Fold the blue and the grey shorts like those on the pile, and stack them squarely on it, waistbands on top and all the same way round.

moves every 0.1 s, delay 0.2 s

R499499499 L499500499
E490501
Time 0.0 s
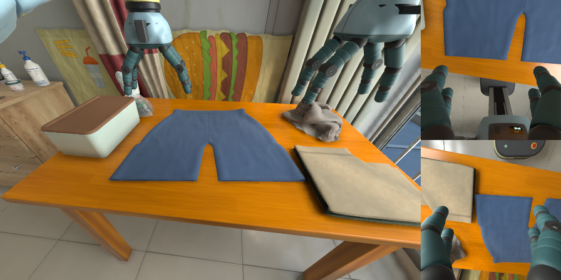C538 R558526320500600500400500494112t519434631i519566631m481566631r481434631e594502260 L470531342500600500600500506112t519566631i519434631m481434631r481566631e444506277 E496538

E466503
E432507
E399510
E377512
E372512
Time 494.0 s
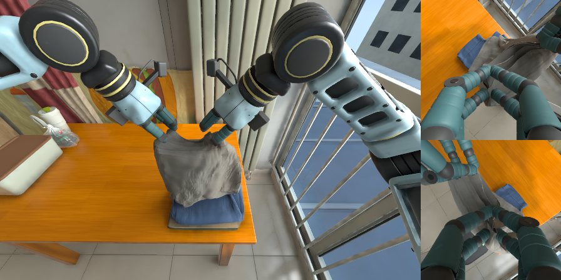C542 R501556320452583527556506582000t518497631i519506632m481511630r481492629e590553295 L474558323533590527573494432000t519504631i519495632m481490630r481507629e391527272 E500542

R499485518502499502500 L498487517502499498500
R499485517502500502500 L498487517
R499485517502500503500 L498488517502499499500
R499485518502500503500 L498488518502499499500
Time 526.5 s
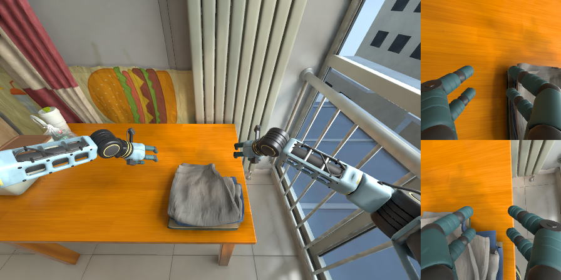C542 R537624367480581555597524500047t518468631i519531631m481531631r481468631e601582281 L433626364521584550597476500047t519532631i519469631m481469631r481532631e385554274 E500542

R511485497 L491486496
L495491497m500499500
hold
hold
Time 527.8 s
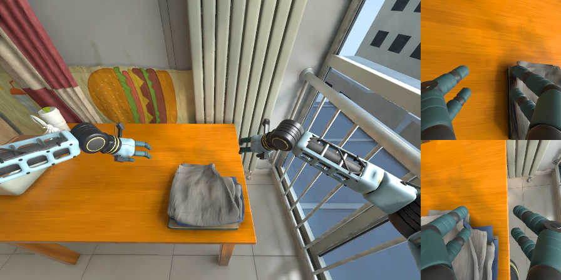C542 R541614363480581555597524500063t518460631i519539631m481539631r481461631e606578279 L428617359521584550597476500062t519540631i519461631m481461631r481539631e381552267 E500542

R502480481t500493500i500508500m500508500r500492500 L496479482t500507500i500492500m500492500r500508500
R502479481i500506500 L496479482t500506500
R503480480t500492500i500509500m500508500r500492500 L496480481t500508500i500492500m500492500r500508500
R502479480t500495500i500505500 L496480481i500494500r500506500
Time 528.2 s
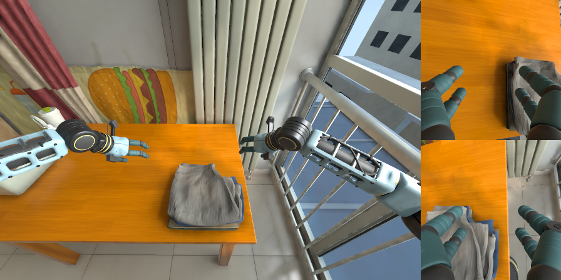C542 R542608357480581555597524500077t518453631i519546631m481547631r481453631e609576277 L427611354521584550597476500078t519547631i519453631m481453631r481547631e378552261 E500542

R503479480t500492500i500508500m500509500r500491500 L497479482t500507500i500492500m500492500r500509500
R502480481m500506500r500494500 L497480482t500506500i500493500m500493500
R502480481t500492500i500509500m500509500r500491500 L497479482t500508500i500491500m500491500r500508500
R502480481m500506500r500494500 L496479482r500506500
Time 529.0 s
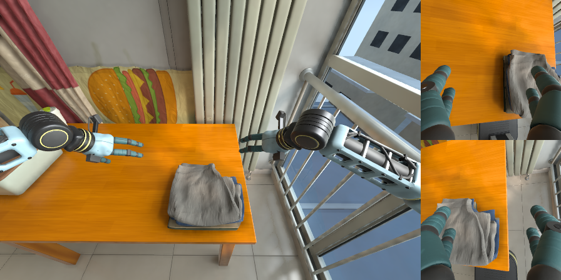C542 R543596346480581555597524500112t518436631i519564631m481564631r481436631e614571272 L425598343521584550597475500112t519564631i519436631m481436632r481564632e374552250 E500542

hold
hold
R500500499
hold
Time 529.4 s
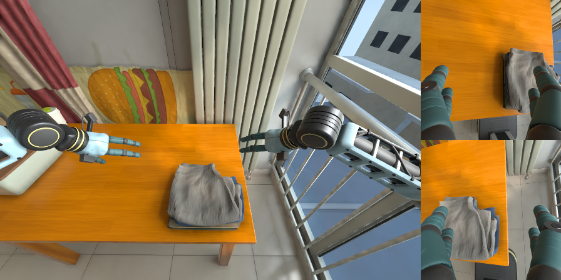C542 R543593343480581555597524500112t518434631i519566631m481566631r481434631e615569272 L424596341521584550597475500112t519566631i519434631m481433631r481566631e374552248 E500542

hold
hold
hold
hold
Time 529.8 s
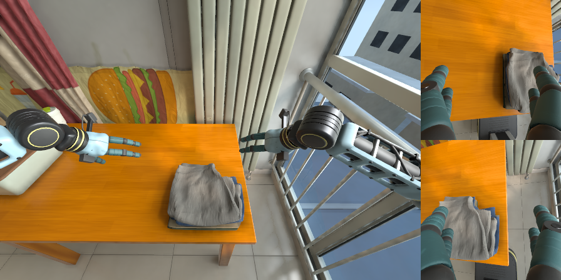C542 R543593343480581555597524500112t518434631i519566631m481566631r481434631e615569272 L424596341521584550597475500112t519566631i519434631m481433631r481566632e374552247 E500542

hold
hold
hold
hold
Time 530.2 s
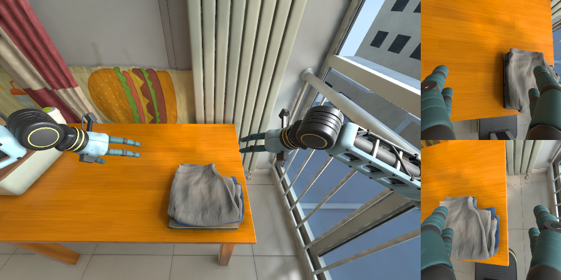C542 R543593343480581555597524500112t518434631i519566631m481566631r481434631e615569271 L424596341521584550597475500112t519566631i519434631m481433631r481566632e374552247 E500542

done
